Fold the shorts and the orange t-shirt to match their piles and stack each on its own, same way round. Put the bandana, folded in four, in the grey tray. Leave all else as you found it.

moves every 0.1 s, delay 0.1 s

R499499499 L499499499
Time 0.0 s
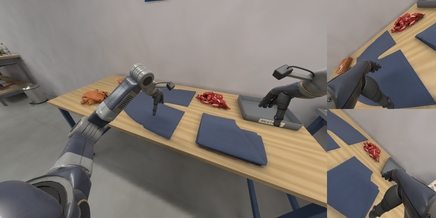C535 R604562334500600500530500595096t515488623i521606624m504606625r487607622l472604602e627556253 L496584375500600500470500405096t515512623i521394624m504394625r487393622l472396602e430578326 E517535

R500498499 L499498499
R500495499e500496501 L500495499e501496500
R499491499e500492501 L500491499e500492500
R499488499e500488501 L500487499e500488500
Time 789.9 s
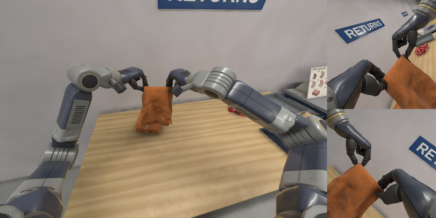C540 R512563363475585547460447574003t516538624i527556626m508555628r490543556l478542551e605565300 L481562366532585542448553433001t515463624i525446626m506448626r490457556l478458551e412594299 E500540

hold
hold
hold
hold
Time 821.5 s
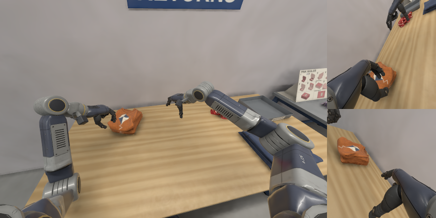C540 R520606375492599511439486578096t516488623i524606624m506606625r490540566l479539559e598576301 L433605348506600508444510417033t515478624i524429626m506429625r490460566l478461560e412618278 E500540

B504432506
B504431506
B504429506
B505427506
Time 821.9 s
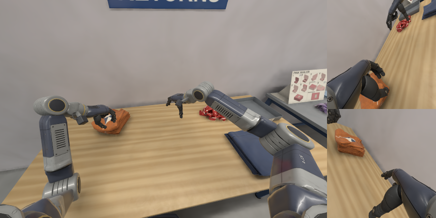C540 R520606375492599512439486578096t516488623i524606624m506606625r490540566l479539559e597576301 L433605348505600508444510417033t515478624i524429626m506429625r490460566l478461560e411618278 E500540

B505426506
B505426507
B504427507
B504427506
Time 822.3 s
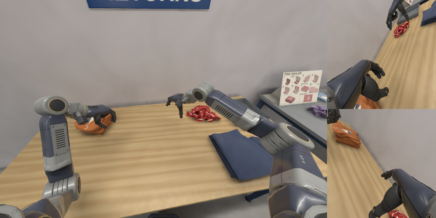C540 R520606375492599511439486578096t516488623i524606624m506606625r490540566l479539559e596576301 L433605348505600508444510417033t515478624i524429626m506429625r490460566l478461560e411618278 E500540

B504428506
B505429506
B505430506
B504432506
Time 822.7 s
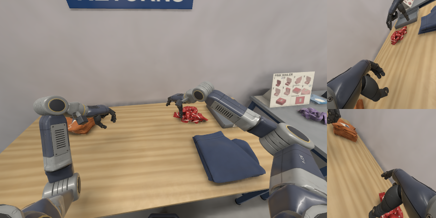C540 R520606375492599512439486578096t516488623i524606624m506606625r490540566l479539559e597577302 L433605348505600508444510417033t515478624i524429626m506429625r490460566l478461560e411618279 E500540

B504435506
B504438506
B504441505
B503445505
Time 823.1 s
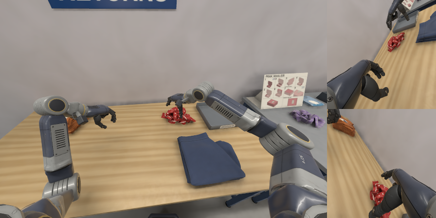C540 R520606375492599511439486578096t516488623i524606624m506606625r490540566l479539559e597577301 L433605348505600508444510417033t515478624i524429626m506429625r490460566l478461560e412618279 E500540

B503448504
B503452504
B503457504
B502462504
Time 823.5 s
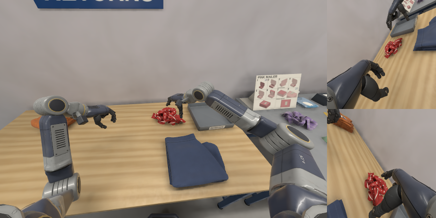C540 R520606375492599511439486578096t516488623i524606624m506606625r490540566l479539559e598577301 L433605348505600508444510417033t515478624i524429626m506429625r490460566l478461560e412618278 E500540

B502466503
B501471502
B501477502
B501482502
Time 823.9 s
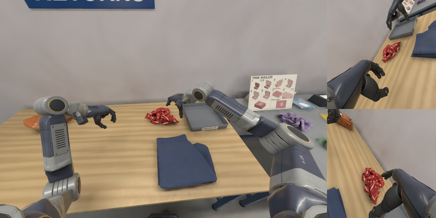C540 R520606375492599511439486578096t516488623i524606624m506606625r490540566l479539559e599577302 L433605348505600508444510417033t515478624i524429626m506429625r490460566l478461560e413618278 E500540

B501487501
B500493500
hold
hold
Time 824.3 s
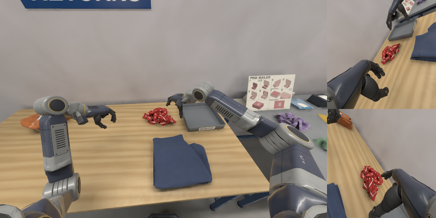C540 R520606375492599511439486578096t516488623i524606624m506606625r490540566l479539559e600576302 L432605348505600508444510417033t515478624i524429626m506429625r490460566l478461560e414618278 E500540

hold
B506504499
B517511498
B527517497
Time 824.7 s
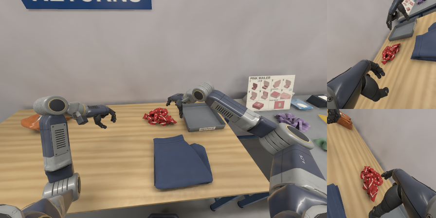C540 R520605375492599512439486578096t516488623i524606624m506606625r490540566l479539559e600577303 L432605349505599509444510417033t515478624i524429626m506429625r490460566l478461560e415618279 E500540

B529518497
B522514498
hold
hold
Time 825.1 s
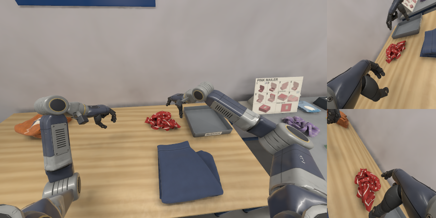C541 R520607374492599510439487578096t516488623i524606624m506606625r490540566l479539559e602576298 L433606347506600507444509417033t515478624i524429626m506429625r490460566l478461560e417617275 E500540

hold
hold
hold
hold
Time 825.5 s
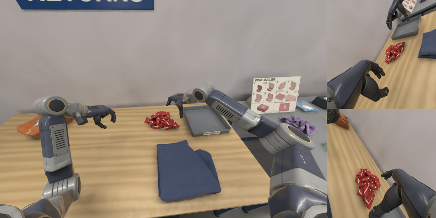C540 R520605375492599512439485578096t516488623i524606624m506606625r490540566l479539559e600577303 L432605348505599509444510417033t515478624i524429626m506429625r490460566l478461560e414618280 E500540

hold
hold
hold
hold
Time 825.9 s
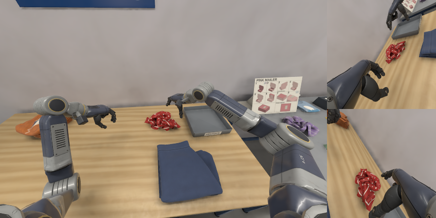C540 R520606375492599511439486578096t516488623i524606624m506606625r490540566l479539559e601576302 L433605348505600508444510417033t515478624i524429626m506429625r490460566l478461560e415618278 E500540

R502500501500501500500t499511501i500494501m500493500 L506500507t500505500i500494500m500494500
R502502503499502500500t499517501i500488501m500487500 L512502516500499500500t500508500i500492500m500492500
R504503505499503499500t500515501i500487501m500487501 L520503523500498500500i500493500m500493500
R506504506499504499500t500513500i500489500m500487500 L524505528499497501500
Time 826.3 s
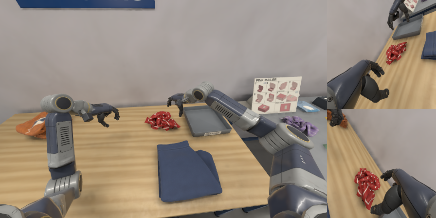C540 R521606376492599511441487580080t515501624i524596626m506596625r490540566l479539559e600576302 L436606353505600508445510417046t515483624i524423626m506423625r490460566l478461560e416617280 E500540

R507506506499505500500t500507500i500489500m500488500 L525507530500497501500
R507509506499505500500t500507500i500489500m500489500 L525509530500497500500
R506510507499504499500t500505500i500496500m500495500 L524510529500497500500
R506512507499504499500i500496500m500496500 L523511528500497500500
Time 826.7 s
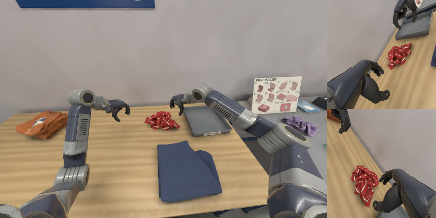C540 R523610379494599509446489584055t515511624i524582626m506582625r490540566l479539559e599577302 L447609366505600507449508414050t515485624i524421626m506421625r490460566l478461560e420614287 E500540

R506513507499505499500t501509499i500495499m500495499r500500499 L521514528
R506514507498505499500t500501500i500498500m500499500r501500500 L520515527501497501500
R506515508499504499500r500500501 L520515526501497501500
R505515508499504499500i500501500r500500501e495504502 L519516526500497500500
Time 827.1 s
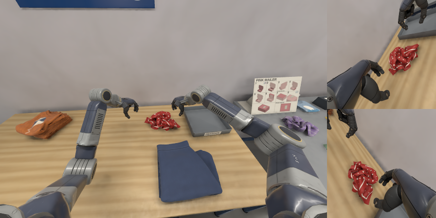C540 R526616383496600507452492587047t515517624i524579625m506578625r490540566l479539559e598579303 L456616379503600506452507412050t515485624i524421626m506421625r490460566l478461560e425612292 E500540

R505516508499505500500e494504503 L518517526500497500500
R505518508499505500500e495505502 L517518525500497500500
R505521508500504499500e494507502 L516521524500496500500
R505524508500504499500e493510501 L515524523501496500500
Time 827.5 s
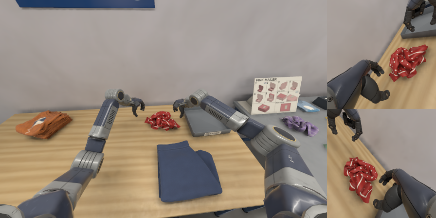C540 R528624387497600506458493591050t515515624i524579625m506579625r490540566l479539559e596581303 L464624390503600505456506410050t515485624i524421626m506421625r490460566l478461560e431609298 E500540

R505527509499505500500e491511501 L514527522501496501500
R505528509499505500500e490511502 L512528521500496500500
R504524507e491510502 L509524516500497500500
R502518504500502500500e493508501 L506518511
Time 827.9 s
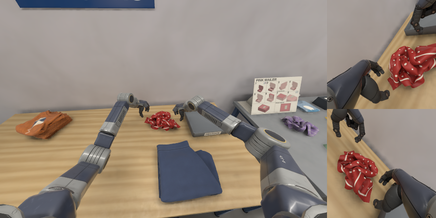C540 R530636391498600504464495593050t515515624i524579625m506579625r490540566l479539559e593585304 L469636400502600504461505408050t515485624i524421626m506421625r490460566l478461560e437606301 E500540

R501508502 L503509505501499500500
hold
R500499498
hold
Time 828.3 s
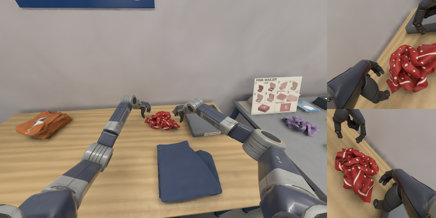C540 R531639392498600505465495594050t515515624i524579625m506579625r490540566l479539559e591587304 L471639402502600505462505408050t515485624i524421626m506421625r490460566l478461560e439605303 E500540

R500499499
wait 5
L499499499
R499499499
hold
hold
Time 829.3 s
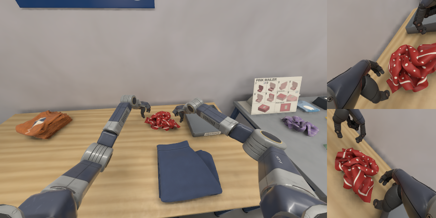C540 R531639392498600505465495594050t515515624i524579625m506579625r490540566l479539559e591587304 L470639402502600505462505408050t515485624i524421626m506421625r490460566l478461560e439605302 E500540

hold
R500504498 L500504498500499500500
R500510498 L499510499
R500518498 L499518499499498500500
R500522498499500499500 L499522499499497501500
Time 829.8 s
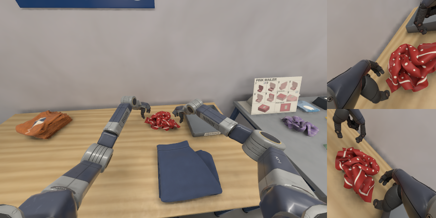C540 R531641392498600505465495594050t515515624i524579625m506579625r490540566l479539559e591588304 L470641402502600505463505407050t515485624i524421626m506421625r490460566l478461560e439606302 E500540

R500524498 L498524499500497501500
R500523498 L498523499500497500500
R500519498e495506500 L499519499500497500500
R501513498 L499513498500498500500
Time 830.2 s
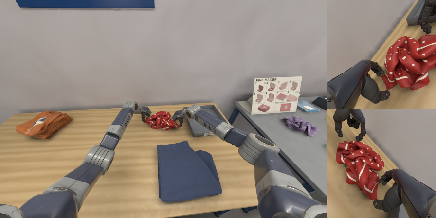C540 R531652391499600504465496594050t515515624i524579625m506579625r490540566l479539559e589593303 L470652403501600504467504406050t515485624i524421626m506421625r490460566l478461560e441608301 E500540

R500506499 L499506498
L500501499
L500499499
hold
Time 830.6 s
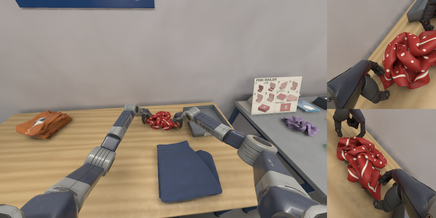C540 R531656392499600504465496594050t515515624i524579625m506579625r490540566l479539559e588594303 L469656403501600504469504405050t515485624i524421626m506421625r490460566l478461560e441609300 E500540

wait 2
R500500499 L500500499
L500501499
R500501498 L500502499
L500502499
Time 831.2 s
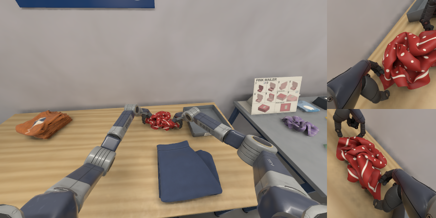C540 R531656392499600504465496594050t515515624i524579625m506579625r490540566l479539559e588594303 L469656403501600504469504405050t515485624i524421626m506421625r490460566l478461560e441609300 E500540

L500502498
R500500499 L500502498
hold
R499501499 L500501499
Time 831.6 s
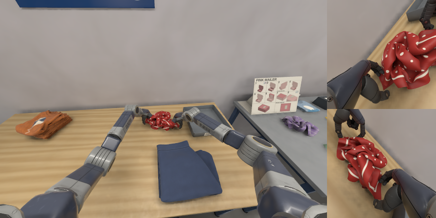C540 R531656391499600504465496594050t515515624i524579625m506579625r490540566l479539559e588594303 L470657403501600504469504405050t515485624i524421626m506421625r490460566l478461560e442609300 E500540

hold
R500500499
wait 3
L500501498
R500501499
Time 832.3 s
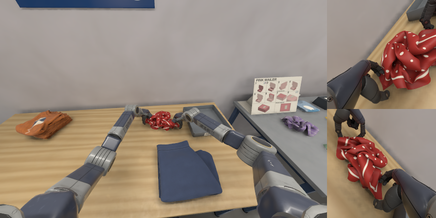C540 R531657392499600504465496594050t515515624i524579625m506579625r490540566l479539559e588594303 L470657403501600504469504405050t515486624i524421626m506421625r490460566l478461560e442609301 E500540

hold
hold
R499500499
L499502499
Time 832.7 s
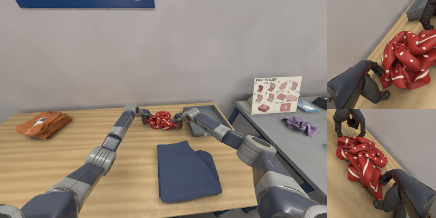C540 R531657392499600504465496594050t515515624i524579625m506579625r490540566l479539559e588595303 L470657403501600504469504405050t515486624i524421626m506421625r490460566l478461560e442609301 E500540

R500500499
hold
L500502498
hold
Rt500502500i500499500m500498500 Lt500497500i500502500m500502500
Rt500505500i500495500m500495500 Lt500494500i500505500m500505500
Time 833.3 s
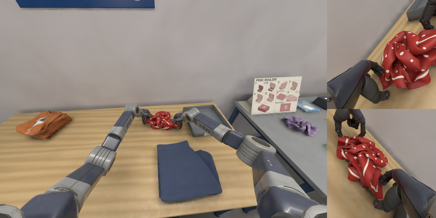C540 R531657392499600504465496594050t515515624i524579625m506579625r490540566l479539559e587595303 L470657403501600504469504405050t515486624i524421626m506421625r490460566l478461560e442609301 E500540

Li500505500m500505500
R500500499t500505500i500495500m500495500 Li500505500m500505500
Rt500504500i500495500m500495500 Lt500495500i500506500m500505500
R500501499t500504500i500495500m500495500 Li500506500m500505500
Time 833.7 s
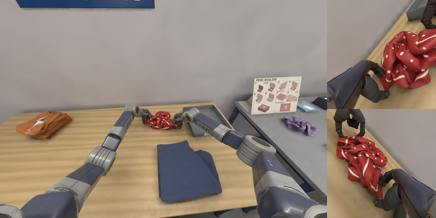C540 R531657392499600504465496594040t515519624i524573625m506573625r490540566l479539559e587595303 L469657403501600504469504405041t515483624i524426626m506427625r490460566l478461560e442609301 E500540

Rt500504500i500496500m500495500 Lt500495500i500506500m500505500
Rt500505500i500496500m500495500 Lt500495500i500506500m500505500
Rt500505500i500496500m500495500 L500502499t500494500i500506500m500505500
R499502500t500506500i500496500m500495500 Lt500494500i500506500m500505500
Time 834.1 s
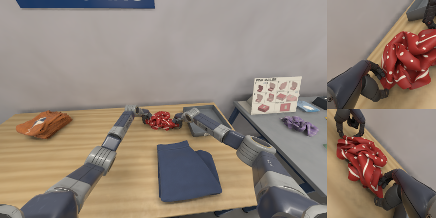C540 R531657392499600504465496594031t515521625i524568625m506567625r490540566l479539559e587595303 L470657403501600504469504405032t515480625i524434626m506433625r490460566l478461560e442609301 E500540

Rt500506500i500495500m500495500 Lt500493500i500507500m500505500
Rt500507499i500495500m500495500 Lt500493500i500507500m500505500
R500501499t500508499i500495500m500495500 Lt500493500i500507500m500505500
Rt500508499i500495500m500495500 Lt500493499i500508499m500505500
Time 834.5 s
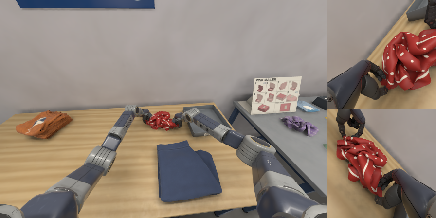C540 R531657392499600503465496594021t515525625i524562625m506560625r490540566l479539559e587595303 L470657403501600504469504405018t515473625i524441626m506440625r490460566l478461560e442609301 E500540

R500501499i500495500m500495500 Lt500493500i500508499m500505500
Rt500505500i500495500m500495500 L499503497t500494500i499508499m500506500
Rt500505500i500494500m500495500 Lt500494500i499507499m500506500
Rt500505500i500494500m500495500 Lt500492499m500507499
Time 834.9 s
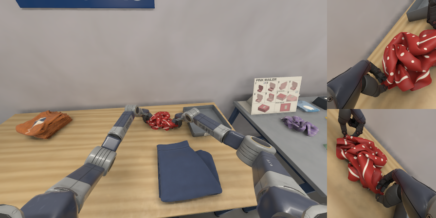C540 R531657392499600504465496594009t515531624i524556626m506554626r490540566l479539559e587595303 L470657403501600504469505405005t515467625i524449626m506445626r490460566l478461560e442609301 E500540

Rt500506500i500494500m500495500 Lt500492499m500507499
R500502499t500506500i500493499m500494500 Lt500494498m500503498
Rt500507499 L499504498t502477492i497510496m499510495r500500498l501499498
Rt500508499m500497499 Lt504463482i494517492m498516490r500500497
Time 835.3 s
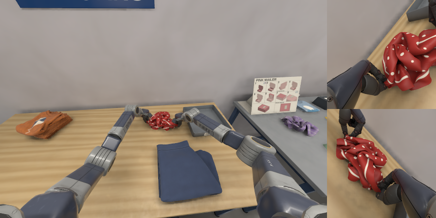C540 R531657392499600504465496594000t515535625i524548625m506549626r490540566l479539559e587595303 L470657403501600504469504405000t515465625i524452625m507450625r490460566l478461560e442609301 E500540

Rt500507498i499499500m500497498 Lt506457476i492520490m497518489l501500497
Rt502523492i496492497m499489494r500500498l500500499 L500502499r500500497l500500497
R499502499t504537482i494484493m497482489r500500497l500500497 Lr500500497
Rt506543475i493480489m498478485r500500497 Lt505468480i494514492r499500497l500500498
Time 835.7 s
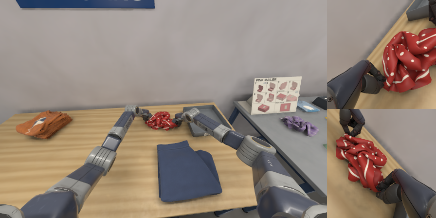C540 R531657392499600504465496594000t515537625i523548625m504548626r490540565l479539559e587595303 L469658403501600504469504405000t515453622i522458623m506454623r491460562l479461556e442609301 E500540

Ri494481490r500500497l501501497 L500501499r499500497l501499498
Rr500500497 Ll501499498
Rm497479486r500500497l501501498 L500502499r500499497l500499498
R500502499r500500497l500500498 Ll500500498
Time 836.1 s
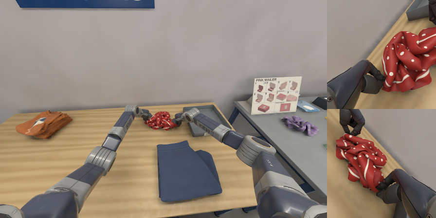C540 R531657392499600504465496594000t516539625i523547625m506548626r490540561l479540555e587595303 L469658403501600504469504405000t514453622i523457623m506454624r490460559l479460554e442609301 E500540

Rl500500498 Lr500499498l500499498
Rr500501497l500500498 L500503498
Rl500501498 Lr500499499l500499499
Lr500499499
Rr499501499 Lr500499499
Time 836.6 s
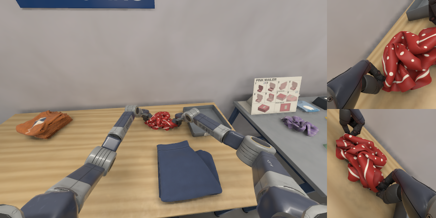C540 R531657392499600504465496594000t516539625i523547625m506548626r490541557l479541552e587595303 L470658403501600504469504405000t514453622i523457623m506454624r490458556l478458551e442609301 E500540

Rl500501499 Lr500499499
Rr500501499
Rr500501499 L500504499
Rr500502499
hold
R499502499499500500500 L500503498
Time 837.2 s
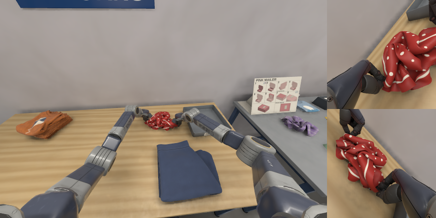C540 R531657392499600504465496594000t516539625i523547625m506548626r490543556l478542551e587595303 L470658403501600504469504405000t514453622i523458623m506454624r490457556l478458551e442609301 E500540

hold
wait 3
L500504499
hold
hold
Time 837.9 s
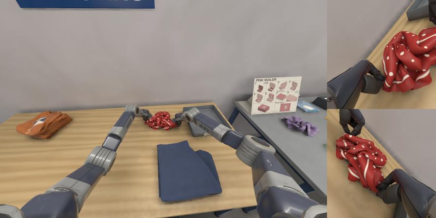C540 R531657392499600503465496594000t516539625i523547625m506548626r490543556l478542551e587595303 L470658403501600504469504405000t514453622i523458623m506454624r490457556l478458551e442609301 E500540

L500503498
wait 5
R500497498 L498498498
R500491498501500501500 L497491497
R501483498502501501500 L495482496501500500500
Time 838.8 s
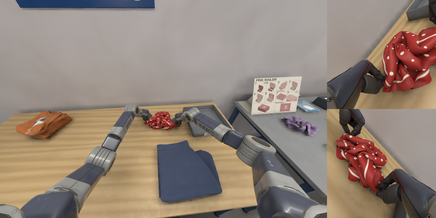C540 R531657392499600503465496594000t516539624i523547625m506548626r490543556l478542551e587595303 L469657403501600504469504405000t515453622i523457623m506454624r490457556l478458551e442609301 E500540

R502476497503501501500t505541476 L494474495503499499500
R503473496504500501500 L493472494504500499500
R503474495504500501500 L493473494504500499500
R504475496504500502500e512493496 L492474494504500499500
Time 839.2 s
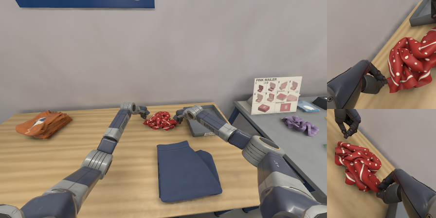C540 R532647391497600508466491594000t516539624i523547625m506548626r490543556l478542551e592593301 L467647401502600508469508405000t515453622i523457623m506454624r490457556l478458551e439611298 E500540

R505475496505500502500e513493495 L491475494505500498500t505472484i496509494m499513491
R506474495505500502500e513495493 L491475493505500498500r500500501
R507475495505500502500e512496493 L491475492505500498500t504474484i497509494m498512492r499499500
R506480496504500501500 L492480493504500498500t503480488i498507496m499510494r499499498l500499498
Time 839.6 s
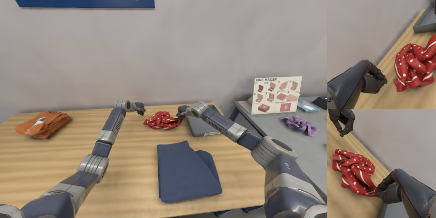C540 R534636389494599516467483593000t516539625i523547625m506548626r490543556l478542551e598591298 L463636399505599516470516406000t514452621i522456623m505453623r490457556l478458551e435613295 E500540

R504486496503500501500 L494486495503500499500t502488493i501504499m499506497
R502492498 Lt499496497i502499501m497502500r500499498l500499498
L499498499t497505500i501495502m498498502r500499498l500499499
L500499499t498507501i501495502m500497502r500500501l500501501
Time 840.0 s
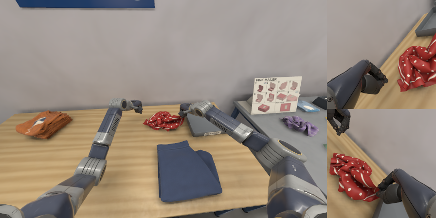C540 R536630389493598519467480592000t516539625i523547625m506548626r490543556l478542551e601590296 L461631398506598519470520407000t515452621i525455624m504452624r490456554l478457549e433615293 E500540

Lt498506501r500501504l501502503
Li501497501r500502505l501502504
Ll501501504
Lr500501503l501501503
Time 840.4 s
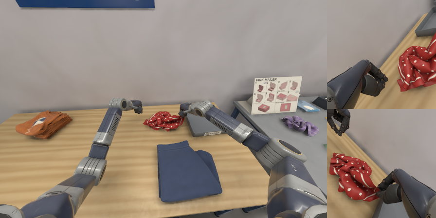C540 R536631389493598519467480592000t516539625i523547625m506548626r490543556l478542551e601590296 L461631398506598519470520407000t514457621i526451625m504450625r490458558l478459552e433615293 E500540

hold
hold
Lt499500500
Lm500501500
Li500499500
Lt498500501
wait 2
Lt499499500
